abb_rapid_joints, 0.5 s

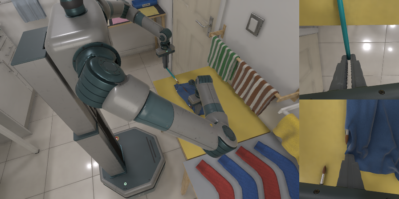R joints 50 26 -83 98 53 -84 -23, 510 -88 774, 0 0 -100, 100 9 0, 0. L joints 51 60 -84 108 62 -70 -31, 478 369 802, 0 0 -100, -99 -12 0, 9. Torso joints 826. Base. Camera 132 -585 1641, 12 63 -77, 95 -30 -9
T_ROB_R: MoveAbsJ [50.3,25.9,-83.2,98.1,53.2,-84.1,-23.3], vmax, fine, tool0;
T_ROB_R: g_MoveTo 0.0;
T_ROB_L: MoveAbsJ [51.0,60.0,-83.9,108.0,61.9,-70.4,-31.1], vmax, fine, tool0;
T_ROB_L: g_MoveTo 8.6;
Set_torso [825.7];
Set_base [0.0,0.0,0.0];

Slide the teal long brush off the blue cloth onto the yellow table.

T_ROB_R: MoveAbsJ [50.2,25.8,-83.3,97.9,53.1,-84.0,-23.3], vmax, fine, tool0;
T_ROB_L: MoveAbsJ [52.9,59.7,-82.1,108.7,63.6,-73.2,-15.2], vmax, fine, tool0;
T_ROB_L: g_MoveTo 5.9;
